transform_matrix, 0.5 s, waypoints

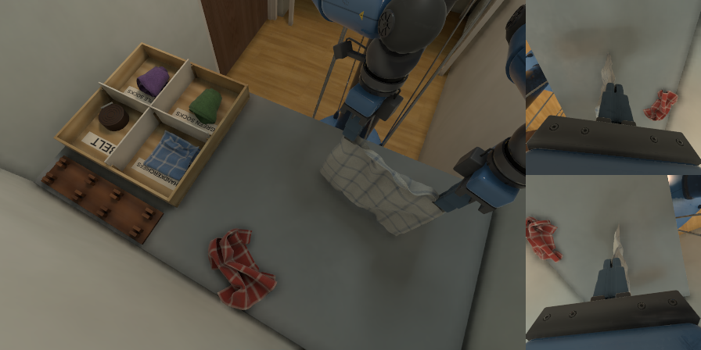R 339 7 262, 16 -1 -99, -96 25 -15, 2. L 393 213 261, 15 -6 -99, 96 -24 16, 2. Base. Camera 664 9 731, -30 -22 -93, -50 86 -4
right matrix: -0.244 -0.957 0.156 0.339 -0.969 0.245 -0.010 0.007 -0.028 -0.154 -0.988 0.262; gripper: 0.002
left matrix: 0.248 0.957 0.148 0.393 0.968 -0.243 -0.056 0.213 -0.018 0.157 -0.987 0.261; gripper: 0.002
base: 0.000 0.000 0.000

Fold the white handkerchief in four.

right matrix: -0.049 -0.978 0.201 0.318 -0.999 0.049 -0.006 -0.036 -0.004 -0.201 -0.980 0.277; gripper: 0.000
left matrix: 0.047 0.979 0.200 0.329 0.999 -0.046 -0.012 0.186 -0.002 0.201 -0.980 0.277; gripper: 0.000
